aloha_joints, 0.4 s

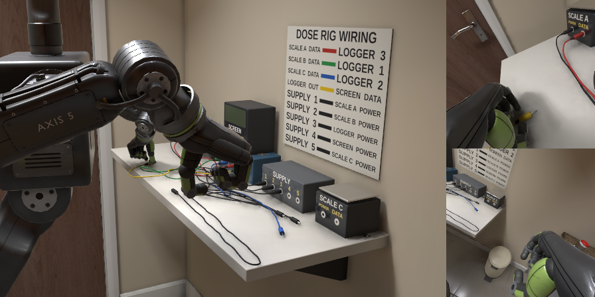R joints 97 118 -75 122 117 -71 -7, 279 -420 262, 0 23 -97, 96 26 6, 10, tips 18 29 106, 17 65 108, 6 43 74, -10 40 66, -21 39 60. L joints 85 99 -119 108 39 -79 145, 257 634 9, 18 14 -97, 40 -91 -6, 10, tips 17 -29 107, 17 -65 108, 7 -44 74, -10 -40 66, -22 -39 60. Torso joints 455. Base. Camera 146 -1071 504, 21 94 -25, 98 -22 1
[1.485, 1.734, -2.071, 1.888, 0.681, -1.373, 2.529, 0.10, 0.017, -0.029, 0.107, 0.017, -0.065, 0.108, 0.007, -0.044, 0.074, -0.010, -0.040, 0.066, -0.022, -0.039, 0.060, 1.693, 2.065, -1.316, 2.123, 2.037, -1.241, -0.118, 0.10, 0.018, 0.029, 0.106, 0.017, 0.065, 0.108, 0.006, 0.043, 0.074, -0.010, 0.040, 0.066, -0.021, 0.039, 0.060, 0.455, 0.000, 0.000, 0.000]

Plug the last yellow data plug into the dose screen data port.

[1.459, 1.694, -2.103, 1.849, 0.674, -1.326, 2.572, 0.11, 0.017, -0.029, 0.106, 0.017, -0.064, 0.108, 0.007, -0.044, 0.074, -0.010, -0.040, 0.066, -0.021, -0.039, 0.060, 1.692, 2.064, -1.315, 2.124, 2.036, -1.241, -0.116, 0.11, 0.017, 0.030, 0.107, 0.018, 0.065, 0.107, 0.006, 0.043, 0.075, -0.010, 0.040, 0.066, -0.021, 0.039, 0.059, 0.455, 0.000, 0.000, 0.000]
